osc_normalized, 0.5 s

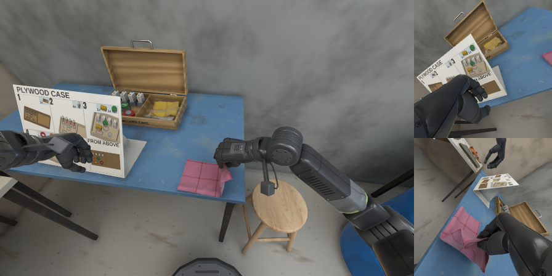R 425 -53 101, 27 12 -96, 23 96 18, 0, tips 13 39 125, 20 51 126, 4 49 127, -13 47 122, -28 49 109. L 376 343 178, 0 0 -100, -100 -8 0, 16, tips 15 -31 124, 21 -62 125, 4 -63 125, -13 -63 121, -28 -65 109. Base. Head 0 42. Camera 113 1 560, 69 0 -72, 0 -100 0

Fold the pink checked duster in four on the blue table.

[0.054, 0.271, -0.055, -0.510, 0.083, -0.005, 1.00, -0.004, -0.024, 0.013, 0.004, 0.014, 0.004, 0.000, 0.000, 0.000, 0.000, 0.000, 0.000, 0.000, 0.000, 0.000, 0.004, 0.005, -0.003, 0.000, 0.000, 0.000, 0.66, 0.000, 0.000, 0.000, 0.000, 0.000, 0.000, 0.000, 0.000, 0.000, 0.000, 0.000, 0.000, 0.000, 0.000, 0.000, 0.000, 0.000, 0.000, 0.000, 0.000]
